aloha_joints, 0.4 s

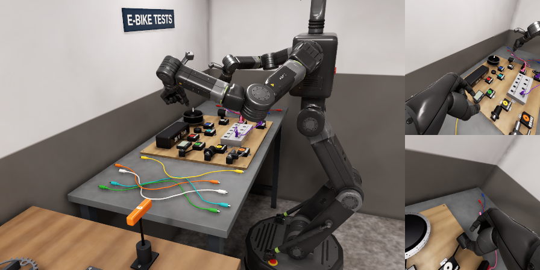R joints 66 42 -73 104 37 -106 118, 507 -251 997, 13 7 -99, 45 -89 0, 10, tips 15 29 124, 15 64 126, 6 43 74, -10 41 66, -22 39 59. L joints 41 62 -15 77 107 -92 -13, 439 399 1112, -29 -49 -82, -87 50 1, 10, tips 15 -29 125, 15 -64 126, 6 -44 74, -10 -40 66, -21 -39 60. Torso joints 387. Base. Camera -69 1474 1421, 35 -87 -35, -93 -36 -2
[0.716, 1.090, -0.259, 1.336, 1.870, -1.607, -0.235, 0.11, 0.015, -0.029, 0.125, 0.015, -0.064, 0.126, 0.006, -0.044, 0.074, -0.010, -0.040, 0.066, -0.021, -0.039, 0.060, 1.155, 0.730, -1.272, 1.814, 0.640, -1.858, 2.062, 0.11, 0.015, 0.029, 0.124, 0.015, 0.064, 0.126, 0.006, 0.043, 0.074, -0.010, 0.041, 0.066, -0.022, 0.039, 0.059, 0.387, 0.000, 0.000, 0.000]

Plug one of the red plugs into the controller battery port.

[0.716, 1.089, -0.259, 1.332, 1.869, -1.608, -0.238, 0.11, 0.015, -0.029, 0.125, 0.015, -0.064, 0.126, 0.006, -0.044, 0.074, -0.010, -0.040, 0.066, -0.021, -0.039, 0.059, 1.120, 1.000, -1.259, 1.873, 0.737, -1.856, 1.927, 0.11, 0.015, 0.029, 0.124, 0.015, 0.064, 0.126, 0.006, 0.043, 0.074, -0.010, 0.041, 0.066, -0.021, 0.039, 0.059, 0.387, 0.000, 0.000, 0.000]
